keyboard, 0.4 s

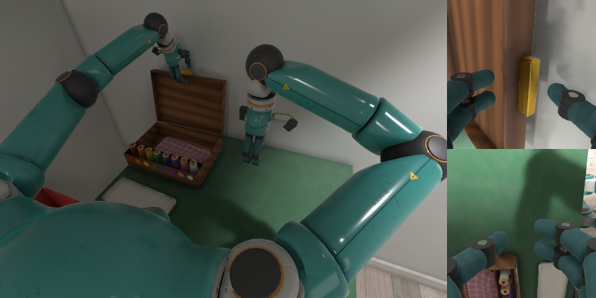R 73 406 420, 0 100 0, -39 0 -92, 24, tips 0 -21 146, 12 20 146, -12 20 147. L -161 378 868, 21 84 50, 32 -54 78, 50, tips 0 34 146, 12 -33 146, -12 -33 146. Base. Camera 1479, -2 68 74, 100 3 0

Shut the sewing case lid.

R> x1 L> d1 f10
